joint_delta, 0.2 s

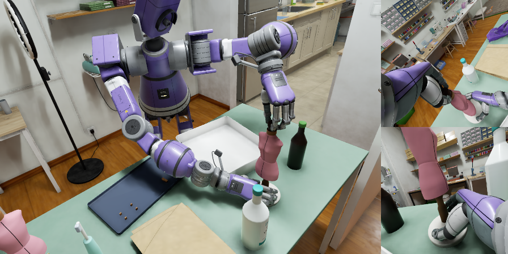R joints 82 -10 -76 41 128 -15 -29, 544 297 27, -21 79 -58, 87 42 26, 61, tips 22 10 124, 21 86 125, 4 87 125, -10 88 121. L joints 133 67 -85 108 73 -79 47, 547 293 295, 0 1 -100, -100 -8 0, 19, tips 15 -29 124, 21 -63 126, 4 -64 125, -12 -58 122. Torso joints 376. Base. Camera 1062 21 661, -83 7 -55, 15 99 -9

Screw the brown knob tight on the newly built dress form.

R489486517472501486474502t493498500i500500500m500500499r497499501 L482523510417686603117485t501492498i500508498m500502499r500500500 B500500500
